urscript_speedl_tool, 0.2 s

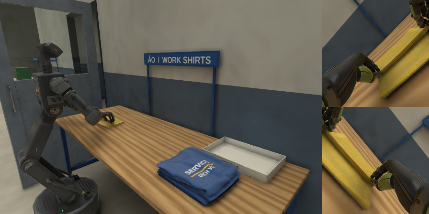R -461 573 1649, 36 88 30, 43 -45 79, 0, tips 16 39 125, 22 54 127, 5 53 126, -13 47 122, -28 49 109. L -619 574 1813, 36 88 30, -78 46 -42, 0, tips 17 -40 125, 21 -54 127, 5 -50 125, -13 -47 121, -27 -49 109. Base. Camera 619, -1 26 96, 100 3 0

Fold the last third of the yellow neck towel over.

speedl(in_tool([0.001, -0.005, 0.007, -0.02, 0.00, 0.00]), a=5) # right
rq_move(255) # right
set_thumb([0.000, 0.000, 0.000]) # right
set_index([0.000, 0.000, 0.000]) # right
set_middle([0.000, 0.000, 0.000]) # right
set_ring([0.000, 0.000, 0.000]) # right
set_little([0.000, 0.000, 0.000]) # right
speedl(in_tool([0.002, 0.008, 0.007, 0.01, -0.01, 0.00]), a=5) # left
rq_move(255) # left
set_thumb([0.000, 0.000, 0.000]) # left
set_index([0.000, 0.000, 0.000]) # left
set_middle([0.000, 0.000, 0.000]) # left
set_ring([0.000, 0.000, 0.000]) # left
set_little([0.000, 0.000, 0.000]) # left
set_base([0.000, 0.000, 0.00])
